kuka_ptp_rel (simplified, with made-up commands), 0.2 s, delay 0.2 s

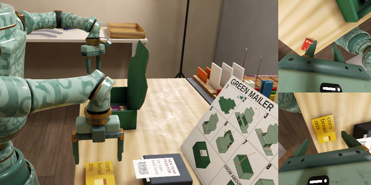R joints 109 78 -109 117 115 -95 -21, 419 -387 75, 0 0 -100, 100 -1 0, 106. L joints 95 62 -84 122 124 -106 43, 430 252 121, 0 -8 -100, -77 -63 5, 50. Torso joints 257. Base. Camera 390 -1024 542, 19 90 -39, 98 -19 4

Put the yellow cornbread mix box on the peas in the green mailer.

R: PTP_REL {A1 -1.70, A2 -0.44, A3 -0.34, A4 -0.55, A5 -2.02, A6 2.21, A7 -0.81}
